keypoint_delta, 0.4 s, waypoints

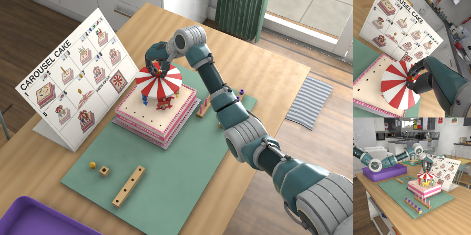R -63 937 822, 0 100 2, -86 -2 51, 13, tips 15 31 125, 23 58 126, 7 59 126, -10 43 56, -22 42 51. Base. Camera 1143, 0 82 57, 100 0 0

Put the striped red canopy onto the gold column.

R500500500504500497496500503t500497500i500503500m500503500r500500500l500500500 B500500500
